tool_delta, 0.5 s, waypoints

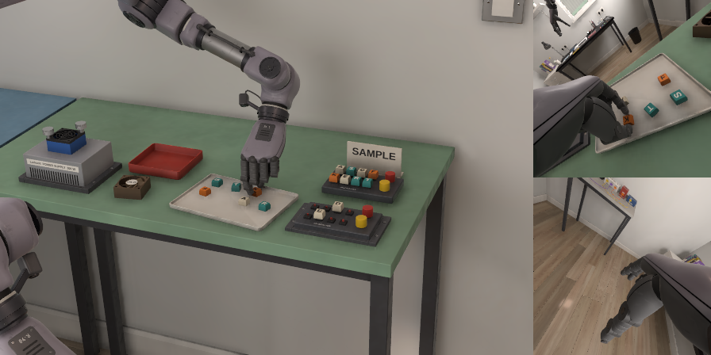R -238 670 741, 0 100 0, 84 0 -54, 96, tips 15 -12 123, 26 105 124, 5 106 125, -16 106 122, -40 102 103. L -48 835 1638, -1 100 0, 39 0 92, 9, tips 15 -29 124, 22 -63 126, 5 -43 74, -11 -40 66, -27 -38 59. Base. Camera 860, -1 45 89, 100 3 0

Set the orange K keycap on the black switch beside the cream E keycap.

R500500500 L500500507500499499491t501492498i499511498m500500499r500499499l500500499 B500500500
